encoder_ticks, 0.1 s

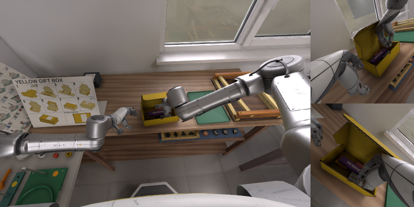R joints 71 48 -103 123 31 -67 103, 541 -101 95, -16 -3 -99, 98 10 -16, 0, tips 18 45 133, 24 56 135, 6 54 135, -11 59 131. L joints 41 57 -86 124 -10 -46 98, 504 95 90, 10 -31 -95, -92 33 -21, 59, tips 12 -13 134, 25 -88 135, 6 -88 135, -11 -89 132. Torso joints 808. Base. Camera 131 -6 700, 62 -5 -78, -8 -100 0
2857,2598,876,3443,2404,1283,3222,0,18,45,133,24,56,135,6,54,135,-11,59,131,2509,2701,1065,3460,1938,1530,3166,59,12,-13,134,25,-88,135,6,-88,135,-11,-89,132,808,0,0,2048

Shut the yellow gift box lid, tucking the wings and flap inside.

2914,2592,889,3407,2558,1319,3152,0,18,52,130,24,52,133,6,52,134,-11,57,130,2508,2701,1065,3459,1937,1530,3166,59,13,-13,134,25,-88,135,6,-89,135,-11,-89,132,808,0,0,2048
